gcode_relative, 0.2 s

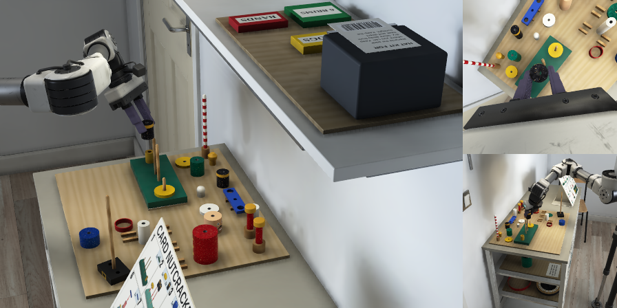R 703 25 183, 37 -34 -86, -68 -74 0, 32. Base. Camera 351 -1685 1044, 28 83 -48, 95 -32 -1

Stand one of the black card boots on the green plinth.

G91 G1 X13.8 Y7.5 Z0.4 A-0.1 B0.2 C-2.9 S29.4
